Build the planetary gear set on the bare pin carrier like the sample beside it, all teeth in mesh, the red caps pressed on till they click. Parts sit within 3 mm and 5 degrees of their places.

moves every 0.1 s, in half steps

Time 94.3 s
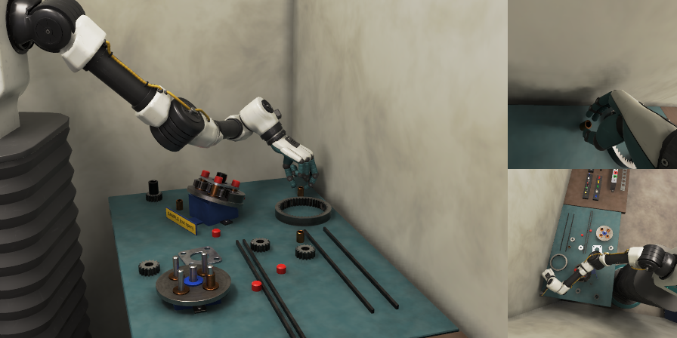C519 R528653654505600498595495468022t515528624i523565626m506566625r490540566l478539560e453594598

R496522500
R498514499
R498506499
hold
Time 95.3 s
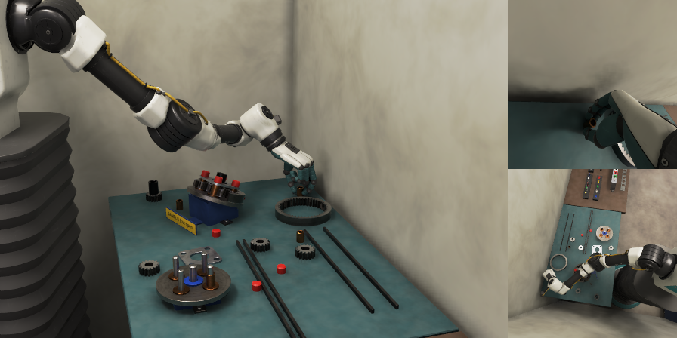C519 R528657654505600498594495467014t515532624i524559625m506561626r490540566l478539560e451595600

Rt501500500i500499500m500499500
Rt501508498i499497499m500497498r500500499l500500499
Rt502516494i499495497m500494496r500500497l501500497
Rt502521492i498492496m499491495
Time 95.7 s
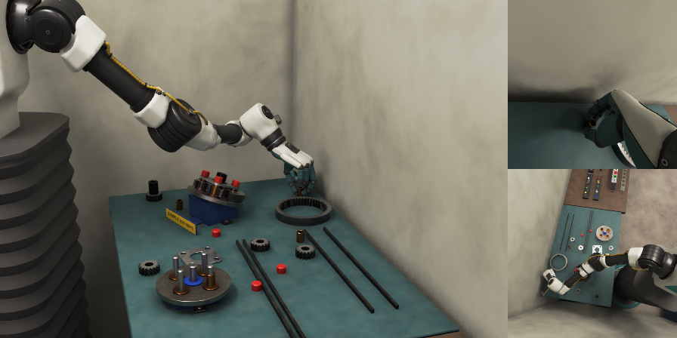C519 R528657654505600498594495467011t515533624i524558625m506560625r490540565l479539559e451595600

R496488498t502519493r500500497l501501497
R496474498t501517494i498490497m499490496r500500497l501501497
R490458502500496500500r500500497
R475446506500492500500r500500497l500500498
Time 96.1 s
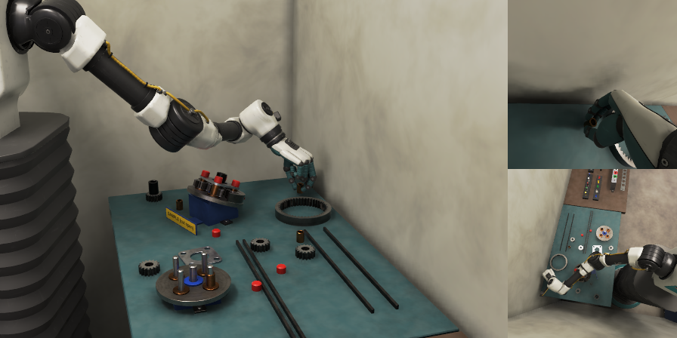C519 R528653654505600498595495468009t515535624i523558625m505560625r490540561l479540555e453595598

R452444513500488500500r500500497l500500498
R428450522500484500500
R408460528500478500500r500501498l500501498
R397470532500470500500
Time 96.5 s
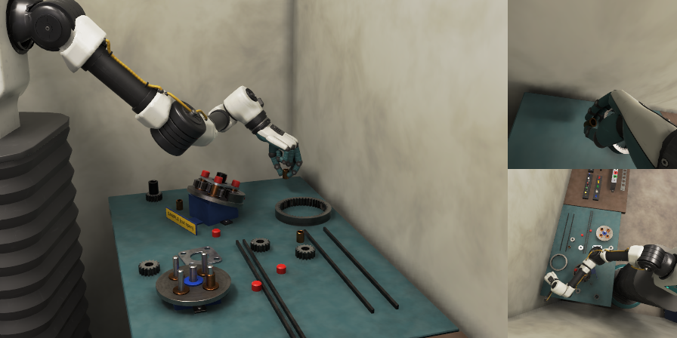C519 R516644658505600499597495478009t515534624i523558625m505559625r491540558l479540553e454595590

R394476528500466500500
R400478522499462502500t500518494r499501499l500501499
R404480513499462502500
R409482506499460502500
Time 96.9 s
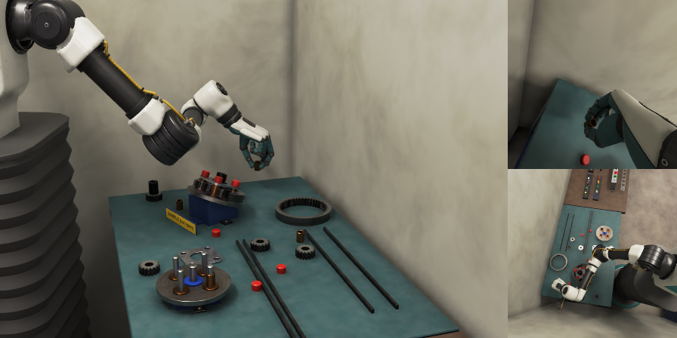C519 R497640663505600500600495501009t514534624i523557625m505560625r490542557l478541551e451598583

R412482499500460500500r500501499
R415482494500460500500
R415482487500460500500
R413482484499460502500
